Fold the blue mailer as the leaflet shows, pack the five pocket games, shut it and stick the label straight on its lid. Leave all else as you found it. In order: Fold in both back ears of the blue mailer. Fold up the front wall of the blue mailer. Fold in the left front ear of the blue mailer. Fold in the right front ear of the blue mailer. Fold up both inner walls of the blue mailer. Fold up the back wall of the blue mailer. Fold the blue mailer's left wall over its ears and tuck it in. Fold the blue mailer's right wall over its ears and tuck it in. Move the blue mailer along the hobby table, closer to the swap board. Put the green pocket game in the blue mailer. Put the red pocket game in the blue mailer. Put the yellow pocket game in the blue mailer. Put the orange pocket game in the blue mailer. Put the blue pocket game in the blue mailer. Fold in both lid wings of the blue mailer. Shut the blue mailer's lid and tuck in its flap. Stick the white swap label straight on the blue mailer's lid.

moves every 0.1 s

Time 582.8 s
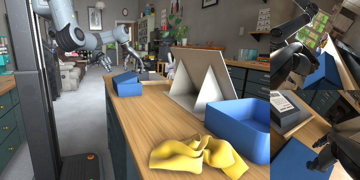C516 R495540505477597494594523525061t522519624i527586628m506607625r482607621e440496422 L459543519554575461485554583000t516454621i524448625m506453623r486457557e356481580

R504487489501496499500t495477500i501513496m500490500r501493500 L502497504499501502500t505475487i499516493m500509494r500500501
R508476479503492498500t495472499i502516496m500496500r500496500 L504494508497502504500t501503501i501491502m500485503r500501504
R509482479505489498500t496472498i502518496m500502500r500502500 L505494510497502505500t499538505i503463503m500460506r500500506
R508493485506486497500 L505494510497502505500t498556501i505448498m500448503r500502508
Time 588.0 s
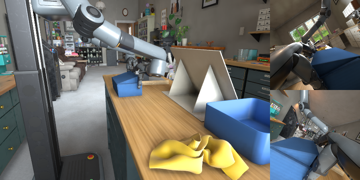C516 R505550488469577556482438576096t517484621i529604624m506607625r482607621e461482411 L494550521502577436476563574096t517515621i529394623m506393625r487460567e413488579

R498498501501500499500 L498499498500500498500t499494502
R496496501502500497500t500508503 L497497497500500497500t499493502
R494494500503500495500t500507502 L495494497501500495500
R492492499503500493500t500508503 L492492497501500492500t500491503
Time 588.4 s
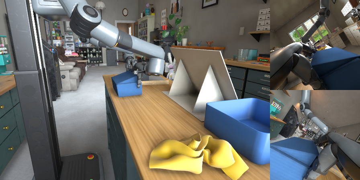C516 R503548487473578557478437575096t517485621i529604624m506607625r482607621e459482409 L492549521506578437479562575096t516515621i529394623m506393625r487460567e410489580

R489490499503500490500 L489490495502500489500
R486488498504500488500t500509503 L487489494503500488500t501492503
R484487497505500487500 L486488494503500487500t501491503
R483488497505500487500 L485488494502500486500
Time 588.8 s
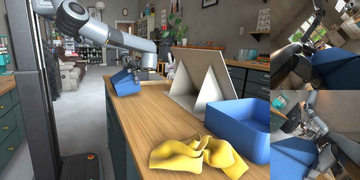C516 R498544486488579561467439572096t517486622i529604624m506607625r482607621e451481400 L487544520520579442490561579096t517514621i529394623m506393625r487460567e400489583

R484489498505499488500 L485490493502500487500
R485491498504499489500t500509503e483496484 L486492493502501488500
R486492498504500489500e483495485 L487493494503501488500t500491503
R485493498505500489500 L486494494502500488500
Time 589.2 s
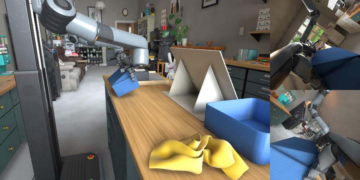C516 R493540484501577564456443569096t517486622i529604624m506607625r482607621e443479392 L482541518534577446501558582096t517514622i529394623m506393625r487460567e389489584

R485494498504500489500 L486494494502500489500
R486494499504499490500t500510503 L487495494502501490500t500491503
R487495499504499491500 L488496494502501491500
R487496499504500492500 L489497494501500491500
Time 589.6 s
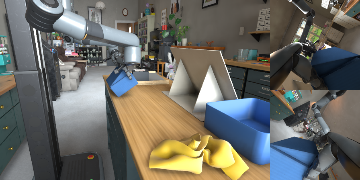C516 R488538483511573567449446567096t517486622i529604624m506607625r482607621e435478388 L477539517544574449508554584096t517513622i529394623m506393625r487460567e381488584

R487496499504500492500 L489497494501500491500e485498499
R487496499503499491500 L488497494501501491500t501490503
R488497499503499491500 L488498494501501491500
R489498499503499493500 L490499495501501492500
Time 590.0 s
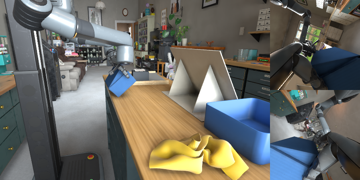C516 R483537481521568570441452565096t517486622i529604624m506607625r482607621e428477385 L472537515554568451516549586096t517513622i529394623m506393625r487460567e374487584

R492499500503499495500 L494499496501501495500
hold
Rt500511503
R499499503
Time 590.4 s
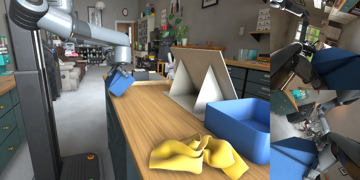C516 R482537481523567571440453564096t517487622i529604624m506607625r482607621e425477384 L471537515556567452517547586096t517512622i529394623m506393625r487460567e371486583

hold
hold
hold
Lt501492502
